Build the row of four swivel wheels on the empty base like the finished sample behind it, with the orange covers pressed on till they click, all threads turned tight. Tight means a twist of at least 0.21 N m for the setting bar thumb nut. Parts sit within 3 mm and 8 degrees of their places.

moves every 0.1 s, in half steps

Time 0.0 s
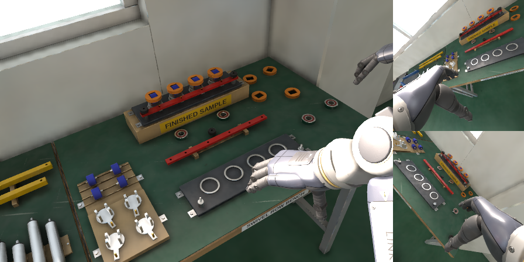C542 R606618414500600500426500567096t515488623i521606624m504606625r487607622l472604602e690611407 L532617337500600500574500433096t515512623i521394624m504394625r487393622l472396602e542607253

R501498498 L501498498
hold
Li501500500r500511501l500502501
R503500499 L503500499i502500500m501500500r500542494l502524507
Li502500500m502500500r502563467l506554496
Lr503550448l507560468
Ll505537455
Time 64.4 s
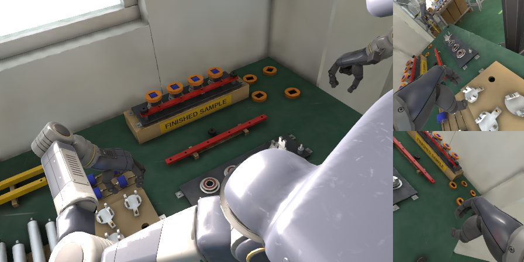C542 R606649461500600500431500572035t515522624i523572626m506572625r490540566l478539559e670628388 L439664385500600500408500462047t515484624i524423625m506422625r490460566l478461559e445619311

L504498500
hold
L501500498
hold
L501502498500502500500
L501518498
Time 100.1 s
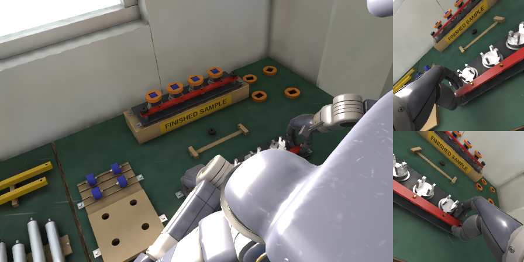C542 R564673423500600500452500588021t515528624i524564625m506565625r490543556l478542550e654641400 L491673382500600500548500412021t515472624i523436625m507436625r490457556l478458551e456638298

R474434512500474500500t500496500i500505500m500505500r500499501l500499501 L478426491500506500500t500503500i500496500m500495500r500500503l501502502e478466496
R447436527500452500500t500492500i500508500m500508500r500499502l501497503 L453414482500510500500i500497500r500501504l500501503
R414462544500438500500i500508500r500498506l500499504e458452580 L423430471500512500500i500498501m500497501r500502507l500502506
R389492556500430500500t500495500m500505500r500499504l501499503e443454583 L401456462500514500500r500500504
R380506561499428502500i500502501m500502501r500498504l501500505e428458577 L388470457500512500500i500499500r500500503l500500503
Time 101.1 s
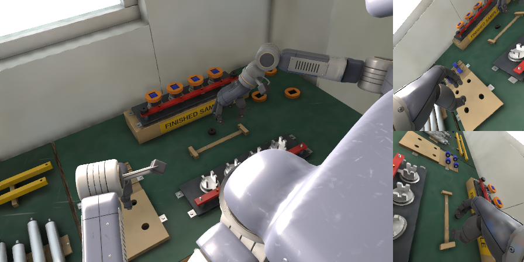C542 R512665449501600499400501493038t514520624i524573626m506574626r490540565l478539559e615623433 L443650365500600500529500404029t515475624i523431625m507431626r490459565l478461559e462618265

R423510543501452503500 L429486473500510500500e500486494
R438514532501462503500 L445494477
R459516523502474501500 L463500484499504502500
R483512511502488501500 L486500492
hold
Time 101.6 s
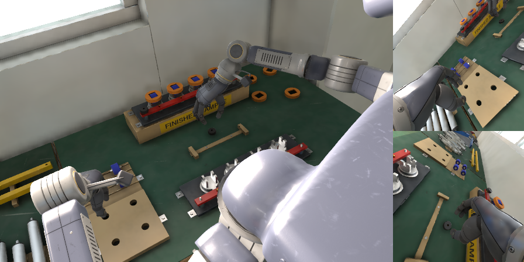C542 R499668456500600499405500468038t515520624i524573626m506574626r490540566l479539559e592619433 L432649361500600500524500403029t515475624i523431625m507431626r490460566l478461560e462616264

R506502500 L504498500
L504498500500500500500
L503500499
hold
hold
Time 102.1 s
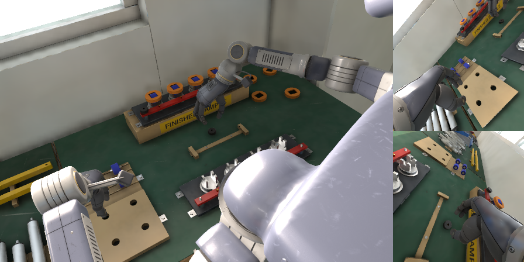C542 R499668456500600500405500468038t515520624i524573626m506574626r490540566l479539559e592620433 L432649361500600500524500403029t515475624i523431625m507431626r490460566l478461560e462616264

hold
R506498500 L506498500
hold
hold
hold
R500520500500498500500
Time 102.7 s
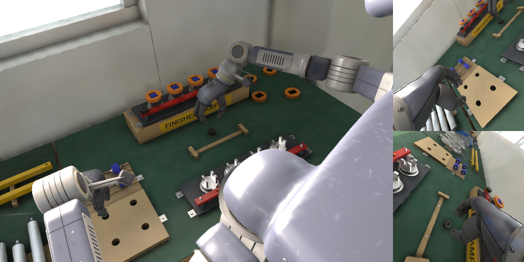C542 R500668456500600500405500468038t515520624i524573626m506574626r490540566l479539559e592620433 L432649361500600500524500403029t515475624i523431625m507431626r490460566l478461560e462617264

R500540500
R500550500e488514491
R502550501
R503540499
R503526499
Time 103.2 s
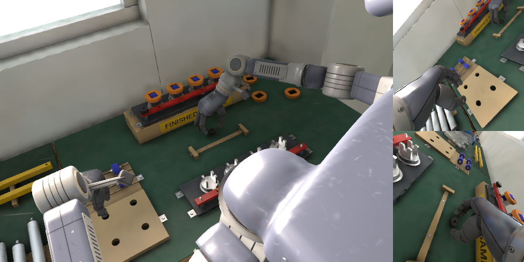C542 R499681456500600500406500467038t515520624i524573626m506574626r490540566l479539559e590624431 L432649361500600500524500403029t515475624i523431625m507431626r490460566l478461560e462616264

R503512499
hold
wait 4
R502496501
hold
hold
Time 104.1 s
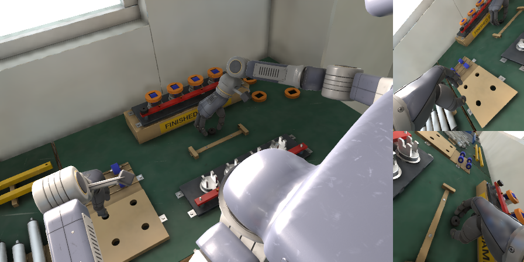C542 R499682457500600500406500467038t515520624i524573626m506574626r490540566l479539559e589625431 L432649361500600500524500403029t515475624i523431625m507431626r490460566l478461560e462616264

hold
Rt500508501i500490500m500491500
R501498498500498500500t500511501i500488500m500488500
Rt500510500i500493499m500494499
R501498498500500500500t501502499i500497499m500498499
Rt502506498i499495499m500498499
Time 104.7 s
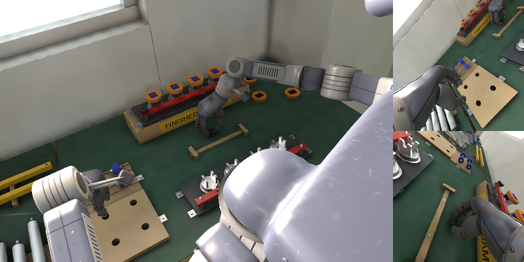C542 R499682457500600500406500467023t514528625i524566626m506565625r490540566l479539559e589624431 L432649361500600500524500403029t515475624i523431625m507431626r490460566l478461560e462616264

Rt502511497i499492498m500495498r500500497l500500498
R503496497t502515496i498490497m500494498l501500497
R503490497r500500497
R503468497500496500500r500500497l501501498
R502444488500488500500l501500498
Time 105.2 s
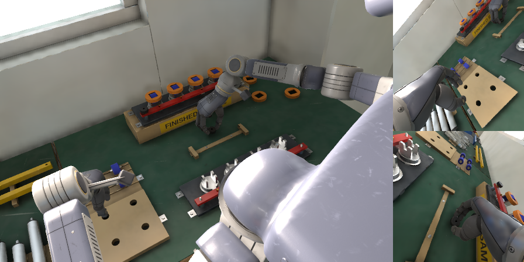C542 R499681456500600500406500466020t515528624i524564626m506562624r490540562l479539556e589623431 L432649361500600500524500403029t515475624i523431625m507431626r490460566l478461560e462616264

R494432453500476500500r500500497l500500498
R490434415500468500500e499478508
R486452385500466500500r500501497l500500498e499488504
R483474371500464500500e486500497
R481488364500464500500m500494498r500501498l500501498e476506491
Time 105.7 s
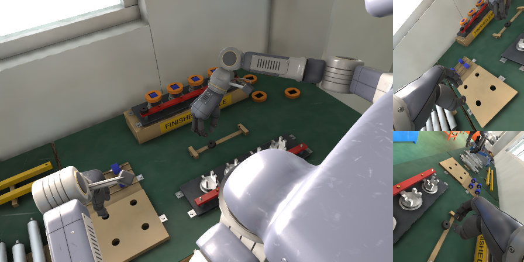C542 R495665432500600501420501440004t516539622i523557623m506559623r490540558l479540553e589620433 L432649361500600500524500403029t515475624i523431625m507431626r490460566l478461560e462617264

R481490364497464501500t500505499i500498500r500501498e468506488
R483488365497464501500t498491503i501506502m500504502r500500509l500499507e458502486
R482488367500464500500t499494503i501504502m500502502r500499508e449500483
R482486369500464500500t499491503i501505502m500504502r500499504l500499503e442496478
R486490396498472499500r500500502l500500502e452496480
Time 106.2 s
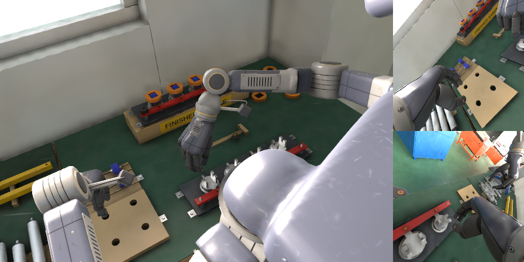C542 R490662396500600501445501417011t515535624i523561625m506560625r490540564l478539558e577620428 L432649361500600500524500403029t515475624i523431625m507431626r490460566l478461560e462616264

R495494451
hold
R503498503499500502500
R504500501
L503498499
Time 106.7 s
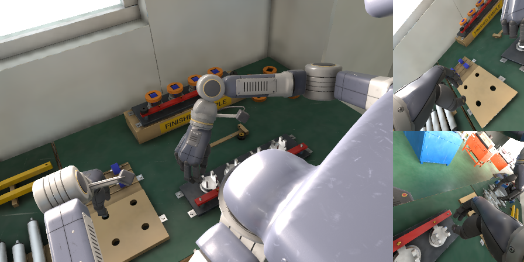C542 R489662390500600500450500414015t515532625i524562626m506562625r490540566l478539560e574619427 L433649361500600500524500403029t515475624i523431625m507431626r490460566l478461560e462616264

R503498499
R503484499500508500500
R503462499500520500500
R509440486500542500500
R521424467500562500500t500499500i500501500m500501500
